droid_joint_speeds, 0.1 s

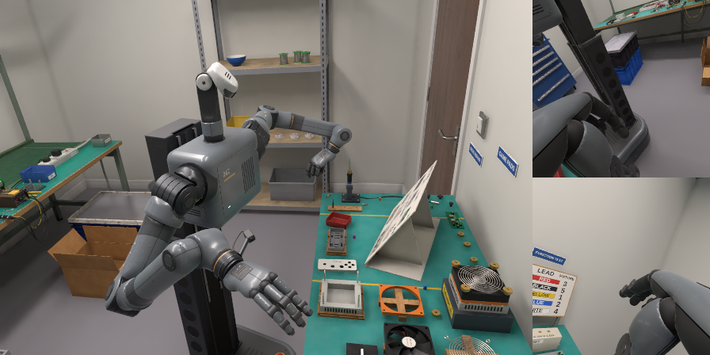R joints -14 39 42 133 -141 58 -150, 500 -416 361, 68 -2 -74, 66 -42 62, 96, tips 17 -13 122, 29 106 123, 6 107 125, -18 107 121. L joints -55 76 33 81 -81 110 38, 139 585 140, -25 12 -96, 41 91 1, 21, tips 17 -20 123, 26 -72 125, 6 -44 75, -13 -41 67. Torso joints 692. Base. Camera 759 -889 910, -46 77 -44, 87 48 -8

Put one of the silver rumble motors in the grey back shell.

[0.00, 0.00, 0.00, 0.00, 0.00, 0.00, 0.00, 0.00, 0.000, 0.000, 0.000, 0.000, 0.000, 0.000, 0.000, 0.000, 0.000, 0.000, 0.000, 0.000, 0.00, -0.20, 0.08, -0.24, 0.14, -0.12, 0.35, 0.78, 0.000, 0.000, 0.000, 0.000, 0.000, 0.000, 0.000, 0.000, 0.000, 0.000, 0.000, 0.000, 0.000, 0.000, 0.000, 0.00]
